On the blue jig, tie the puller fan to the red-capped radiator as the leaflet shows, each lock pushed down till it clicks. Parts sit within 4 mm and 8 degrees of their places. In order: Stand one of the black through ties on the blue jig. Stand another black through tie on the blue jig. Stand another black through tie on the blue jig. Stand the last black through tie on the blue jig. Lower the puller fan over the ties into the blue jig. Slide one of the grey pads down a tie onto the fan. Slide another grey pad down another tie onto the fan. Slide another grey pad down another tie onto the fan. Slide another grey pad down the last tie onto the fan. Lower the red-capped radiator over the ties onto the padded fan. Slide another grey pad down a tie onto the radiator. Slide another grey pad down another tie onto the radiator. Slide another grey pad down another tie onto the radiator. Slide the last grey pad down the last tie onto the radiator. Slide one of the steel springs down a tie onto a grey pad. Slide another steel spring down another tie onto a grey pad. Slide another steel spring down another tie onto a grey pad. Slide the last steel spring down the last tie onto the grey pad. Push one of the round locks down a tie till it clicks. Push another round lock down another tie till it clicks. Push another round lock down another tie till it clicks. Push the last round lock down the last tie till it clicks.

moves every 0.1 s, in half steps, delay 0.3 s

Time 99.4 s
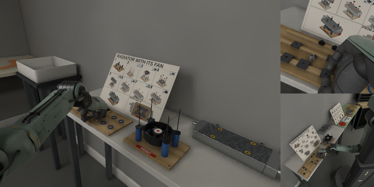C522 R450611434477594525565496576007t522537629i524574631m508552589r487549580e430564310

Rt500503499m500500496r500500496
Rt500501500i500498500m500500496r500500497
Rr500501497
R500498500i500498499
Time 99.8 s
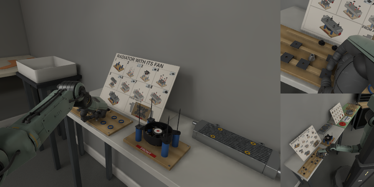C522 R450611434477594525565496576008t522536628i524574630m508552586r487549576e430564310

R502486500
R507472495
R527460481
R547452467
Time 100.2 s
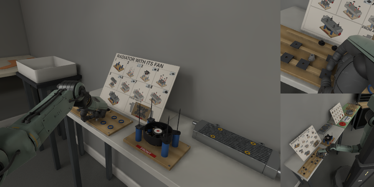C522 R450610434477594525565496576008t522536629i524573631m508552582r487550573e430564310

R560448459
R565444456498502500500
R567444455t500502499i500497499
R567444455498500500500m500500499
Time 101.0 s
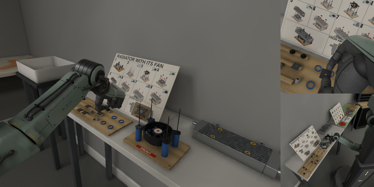C522 R472588419476594525566496575008t522536629i524573631m508552582r487550573e427564309

R569444453
R571448453496500501500
R575454452496500501500
R576460450
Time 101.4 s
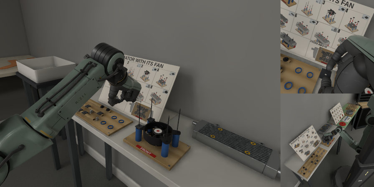C522 R487575409475593526566497575008t522536629i524573631m508553579r487551570e430564314

R580474447
R582490445496502503500
R583500442
R584508444
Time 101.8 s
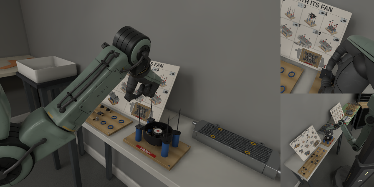C522 R504566398475594525567498575008t522536629i524573631m508553578r487551570e439564321

R580512447
R570514451
R554510462
R538508475
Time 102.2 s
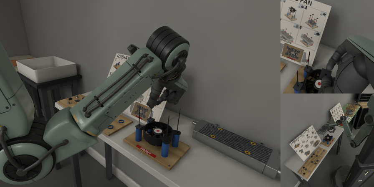C522 R522566385474593524567500574008t522536629i524573631m508553578r487551570e451562323

R518504489
hold
R498500500t501503499
Rt501502499i500497498m500500501r500500501
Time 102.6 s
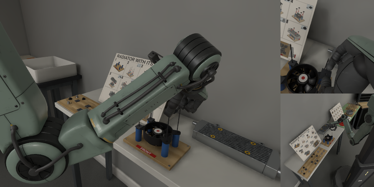C522 R533569378474593524567500574008t522536629i524573631m508553578r487551570e459560322

Rm500500502r500499502
Rm500500503
Rr500499502
R491504497498502500500
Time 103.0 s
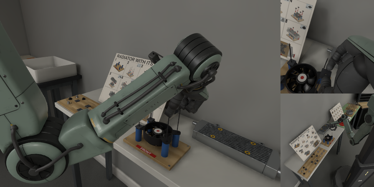C522 R533569378474594524567500574008t523536629i524573631m508553579r487551570e459560322

R483508495498504498500
R483510497
R489510498
R498512498
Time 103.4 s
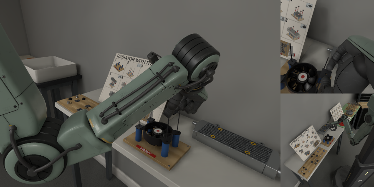C522 R532569377474594523568500573008t523536629i524573631m508553581r487550573e458561322

R502516500
R500522500
R498528500
R498540500
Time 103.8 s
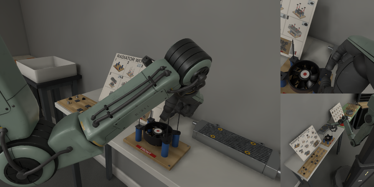C522 R530572377475594523569500573008t523536629i524573631m508553581r487550573e454562321

R500552500
R502560500
R500562500
R500558500
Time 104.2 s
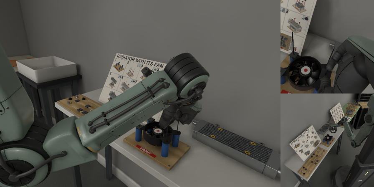C522 R530580377475594523568500573008t523536629i524573631m508553581r487550573e451562321

R500552500
R500538500t500503499
R500522500i501496499m500500499r500500499
R500510500r500501498
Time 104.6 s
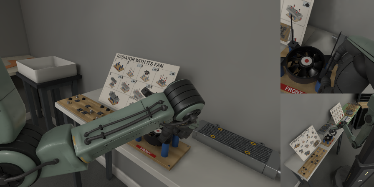C522 R530593377475594523568500573008t523536629i524573630m508553581r487550573e447563320

Rt500502499i501497499r500500499
Ri500496498
Rt499503500m500500499
R500500500r500501499
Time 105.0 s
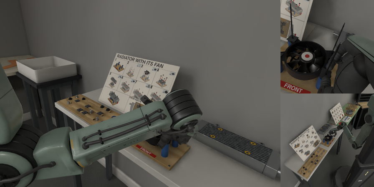C522 R530597377475594523569500573008t523536628i524573631m508553581r487550571e445563319

Rm500500498r500501498
Rt500503499
hold
R500500500
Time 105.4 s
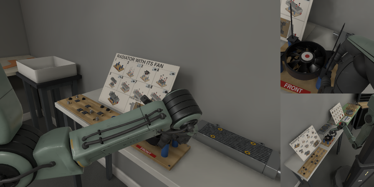C522 R530597377475594523569500573008t523536629i524573631m508553580r487550571e445563319

hold
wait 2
Ri501496498m500500499
Rt500501499i501498499
Rt500499500i500500501m500500501
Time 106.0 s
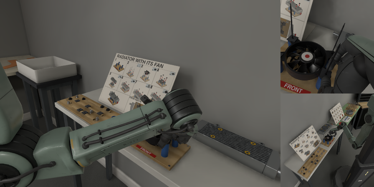C522 R530597377475594523569500573008t523536629i524573631m508553578r487551570e445563319

Ri500501500m500500501
hold
Rt500498500i500502499
Rt500498500i499502500
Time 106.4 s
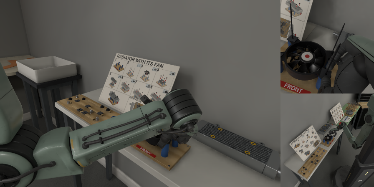C522 R530597377475594523569500573008t523536628i524574631m508553578r487551570e445563319

Rt500494500i499506500m500500501r500500501
Rt500496500i499506500m500499505r500498505
Rt500499500m500500507r500499506
Rm500500507r500499507
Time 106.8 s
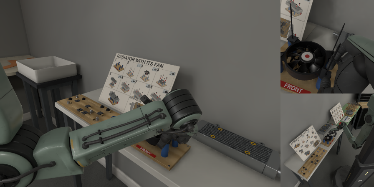C522 R530597377475594523569500573012t523534628i524576631m508553579r487551570e445563319

R500486500m500500506r500499505
R500466500r500499504
R500438500
R500414500
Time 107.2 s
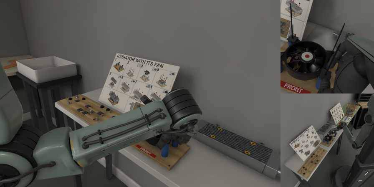C522 R530597377475594523569500573016t523531628i523581631m508553586r487549577e445563319

R496406503
R491406508
R470426528500502502500
R442458553500504502500
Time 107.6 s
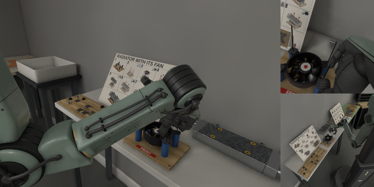C522 R530581377476594523569500573016t523532628i523581631m508552589r487548580e449563320

R425480566500504500500
R421488571500506500500
R423496569500508502500
R425502566502508502500
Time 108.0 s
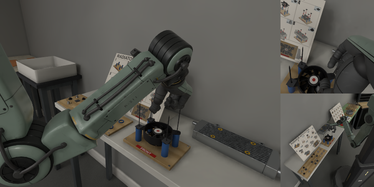C522 R521568385476594524570500571016t523532628i523581631m508552589r487548580e450562322

R426514566502508502500
R426530566502510500500
R428542562502510500500
R431550559502510502500
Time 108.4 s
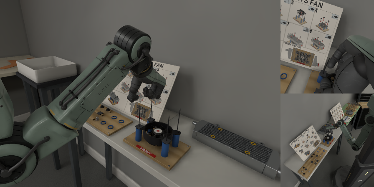C522 R504567400478594525575500567016t523532628i523581631m508552589r487548580e440564322

R435556558500510502500
R437558558500510500500
R437558558502510500500
R435558556502510500500
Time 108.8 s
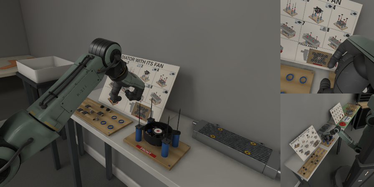C522 R488577414479594527580500560016t523532628i523581631m508552589r487548580e432564317

R435558556502508500500
R435558558502508502500
R437556556502508502500
R440554553500506500500
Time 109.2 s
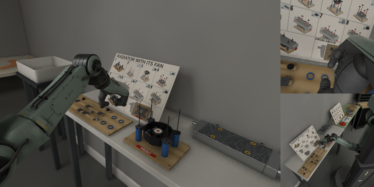C522 R474590427482594528584500554016t523532628i523581631m508552589r487548580e431564315

R451546545500504500500
R465532533
R479518518
hold
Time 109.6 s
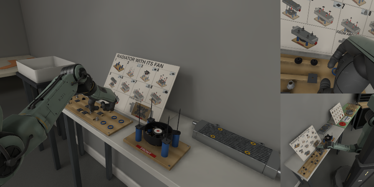C522 R460602440484594529587500550016t523532628i523581631m508552589r487548580e432564319

hold
hold
hold
R507514503
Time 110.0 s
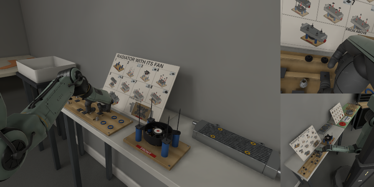C522 R456605443484594530587500549016t523532628i523581631m508552589r487548580e432564323

R511526506
R509526504
R504520501
hold
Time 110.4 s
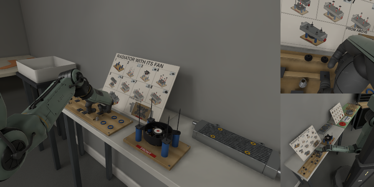C522 R457608443483594529587500549016t523532628i523581631m508552589r487548580e432564323

R500502498
hold
hold
Rt499501500i500498500
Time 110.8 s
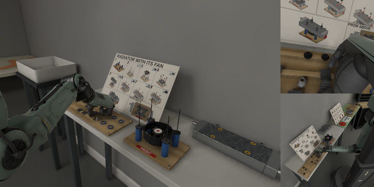C522 R458611444483594530587500549016t523532628i523581631m508552589r487548580e432564323

Rt500505500i501495500
hold
Ri501495500
Ri501495500
Ri500495500
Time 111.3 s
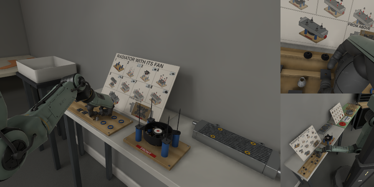C522 R458611444483594530587500549012t522534629i523578631m508552589r487548580e432564323

Rt500498500i500499500
Rt500500499i500499499m500500499r500500499
Rt500502498i500498498m500500496r500500496
Rt500504499i501496498
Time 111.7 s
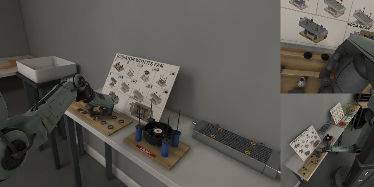C522 R458611444483594530587500549008t523536629i524573631m508552589r487548580e432564323

Rm500500496r500500496
Rm500500496r500500497
Ri500496499m500500496r500500497
R500498500m500500496r500501497
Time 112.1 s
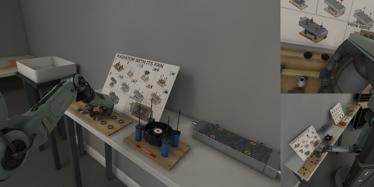C522 R458611444483594530587500549008t523536629i524573630m508552585r487548576e432564323

R502486498m500500496r500501497
R507472495
R527460479m500501498r500501498
R546454463500498502500
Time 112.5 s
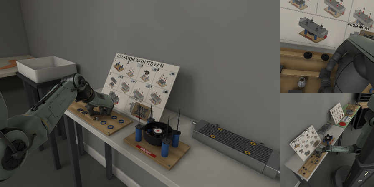C522 R458610444483594529587500549008t523536629i524573631m508553580r487549572e432564323

R559450453500496502500
R564446450500494500500
R566446450500494500500
R566444450498494500500
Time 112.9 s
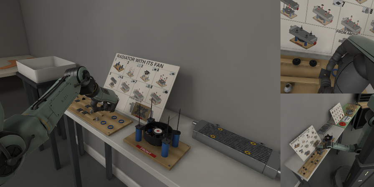C522 R465601438482594530587501550008t523536629i524573631m508553578r487550570e432564320

R566446450498494500500
R566446450500492500500
R566444448498492500500
R566444448498492500500
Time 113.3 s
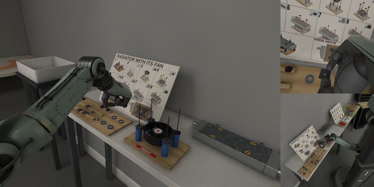C522 R480589426480594529584501554008t523536629i524573631m508553578r487550570e432564317

R568448449498492500500
R570452449498492500500
R576458448498492500500
R580466447498492502500
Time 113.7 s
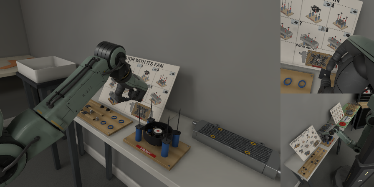C522 R495576414478594527580501560008t523536629i524573631m508553578r487550570e434564320

R585480450498494502500
R587492452498494500500
R590498459498492500500
R594500467498494500500
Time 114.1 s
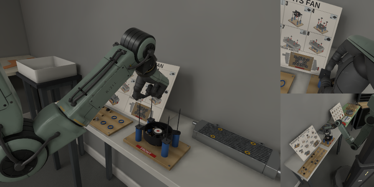C522 R512568403476593526576502565008t523536629i524573631m508553578r487550570e444563325

R592500471498496500500
R587500476500496500500
R568500484
R545500490
